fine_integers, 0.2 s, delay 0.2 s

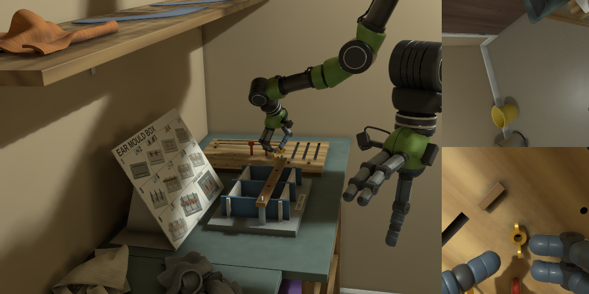R 358 -569 52, 1 -1 -100, 96 29 1, 22, tips 0 -20 130, 12 19 131, -12 19 130. L 684 496 325, 66 30 -69, -63 -29 -72, 126, tips 0 75 145, 12 -74 147, -12 -74 147. Base. Camera 1128 1125 690, -30 -90 -31, -94 33 -5
35765,-56941,5236,18592,25155,-59,2175,0,-2012,12958,1151,1880,13094,-1152,1866,13039,68409,49594,32524,-20251,12944,-5521,12610,0,7517,14544,1152,-7405,14655,-1151,-7406,14655,0,0,0

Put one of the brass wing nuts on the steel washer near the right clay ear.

35690,-56931,4938,18669,25301,-10,2217,0,-2011,12959,1151,1888,13086,-1152,1874,13031,68337,49684,32509,-20268,12942,-5530,12610,0,7519,14542,1152,-7410,14652,-1151,-7410,14652,1,10,3
